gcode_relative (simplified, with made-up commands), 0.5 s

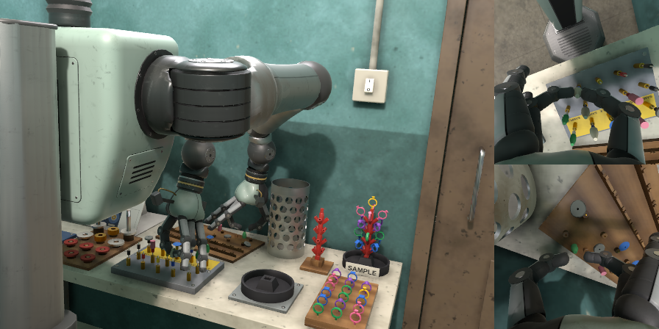R 625 -77 31, -4 15 -99, -64 76 14, 20, tips 0 -20 129, 23 103 129, 0 18 130, -23 102 129. L 308 -38 68, -34 6 -94, 41 91 -9, 7, tips 0 15 129, 23 -77 145, 0 -10 131, -23 -81 144. Base. Camera -531 -540 500, 91 36 -22, 38 -92 5

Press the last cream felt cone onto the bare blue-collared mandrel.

T2 G91 G1 X-0.3 Y-0.7 Z-9.3 A0.0 B0.0 C0.0 S0.0
T2 M100 (thumb) 0.0 3.0 2.0
T2 M100 (middle) 0.0 -5.3 3.0
